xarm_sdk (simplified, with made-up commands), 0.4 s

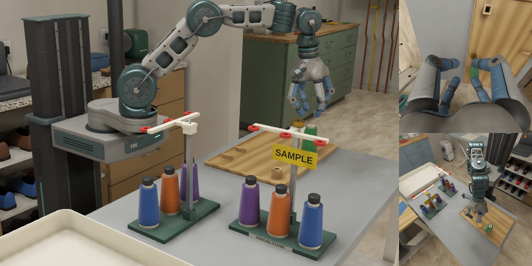R 615 292 1006, 11 11 -99, -78 63 -2, 44, tips 0 -32 158, 31 0 158, 0 32 158, -32 0 158. Base. Camera 1130 -1015 1398, -55 77 -33, 81 58 1
arm.set_servo_cartesian([614.7, 292.3, 1006.1, -179.1, 8.7, -128.8])
arm.set_gripper_position(235)
arm.move_thumb(0.0, -31.6, 158.0)
arm.move_index(31.4, 0.0, 157.7)
arm.move_middle(0.0, 31.7, 157.7)
arm.move_ring(-31.7, 0.0, 157.6)
base.move(0.0, 0.0, 0.0)

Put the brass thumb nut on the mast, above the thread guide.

arm.set_servo_cartesian([595.1, 329.0, 952.3, -180.1, 0.1, -123.8])
arm.set_gripper_position(233)
arm.move_thumb(0.0, -31.5, 158.0)
arm.move_index(31.3, 0.0, 158.0)
arm.move_middle(0.0, 31.6, 157.7)
arm.move_ring(-31.3, 0.0, 157.9)
